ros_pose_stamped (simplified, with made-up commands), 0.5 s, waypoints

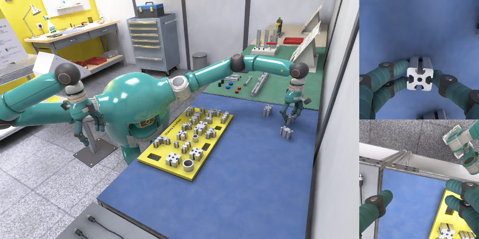R 357 -218 211, 0 1 -100, -79 62 0, 67, tips 0 -43 146, 12 41 147, -12 41 147. L 453 656 39, 0 0 -100, -4 -100 0, 25, tips 0 22 145, 12 -20 146, -12 -20 146. Base. Camera 1081 -128 655, -79 27 -55, 39 91 -11
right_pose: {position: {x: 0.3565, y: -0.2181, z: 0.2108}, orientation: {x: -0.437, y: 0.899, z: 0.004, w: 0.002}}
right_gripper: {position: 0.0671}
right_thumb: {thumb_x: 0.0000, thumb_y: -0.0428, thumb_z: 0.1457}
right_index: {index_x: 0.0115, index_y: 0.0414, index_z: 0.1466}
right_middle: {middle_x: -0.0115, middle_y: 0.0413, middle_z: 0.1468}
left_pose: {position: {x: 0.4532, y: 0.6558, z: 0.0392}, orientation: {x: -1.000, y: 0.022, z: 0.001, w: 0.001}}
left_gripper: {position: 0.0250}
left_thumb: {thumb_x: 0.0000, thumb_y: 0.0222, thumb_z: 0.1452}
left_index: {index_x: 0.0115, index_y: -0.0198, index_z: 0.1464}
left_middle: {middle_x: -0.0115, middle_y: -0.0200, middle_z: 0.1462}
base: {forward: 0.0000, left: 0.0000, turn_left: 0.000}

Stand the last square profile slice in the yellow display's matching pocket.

right_pose: {position: {x: 0.3565, y: -0.2181, z: 0.2108}, orientation: {x: -0.437, y: 0.899, z: 0.004, w: 0.003}}
right_gripper: {position: 0.0680}
right_thumb: {thumb_x: 0.0000, thumb_y: -0.0430, thumb_z: 0.1457}
right_index: {index_x: 0.0115, index_y: 0.0415, index_z: 0.1466}
left_pose: {position: {x: 0.4405, y: 0.6199, z: 0.0762}, orientation: {x: -0.998, y: 0.070, z: 0.001, w: 0.001}}
left_gripper: {position: 0.0098}
left_thumb: {thumb_x: 0.0000, thumb_y: 0.0075, thumb_z: 0.1400}
left_index: {index_x: 0.0115, index_y: -0.0078, index_z: 0.1424}
left_middle: {middle_x: -0.0115, middle_y: -0.0080, middle_z: 0.1422}
base: {forward: 0.0000, left: -0.0001, turn_left: 0.000}
